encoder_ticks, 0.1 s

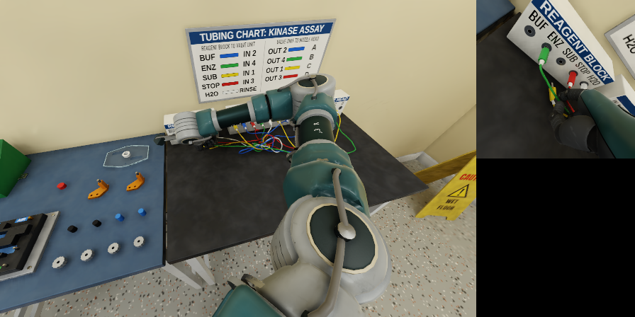R joints 92 69 -107 113 -128 88 -90, 482 -363 34, -20 -10 -98, 69 -72 -7, 0, tips 33 78 94, 29 110 121, 5 40 64, -10 37 59, -22 37 54. Torso joints 663. Base. Head -52 48. Camera 101 -67 533, 41 -52 -75, -79 -61 0
3098,2838,835,3332,588,3053,1029,0,33,78,94,29,110,121,5,40,64,-10,37,59,-22,37,54,663,0,0,2048,1455,2595

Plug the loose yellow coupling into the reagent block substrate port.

3097,2848,835,3342,584,3054,1030,0,33,79,95,29,110,121,5,40,64,-10,38,59,-22,37,54,663,0,0,2048,1457,2595
